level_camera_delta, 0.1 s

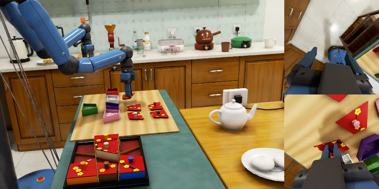R -97 468 1495, 0 100 0, -32 0 -95, 16. L -385 364 1918, 0 100 0, 57 0 -82, 94. Base. Camera 531, -2 31 95, 100 5 0

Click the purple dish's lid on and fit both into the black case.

R479490474500448500484 L500499499500500500500 B500500500
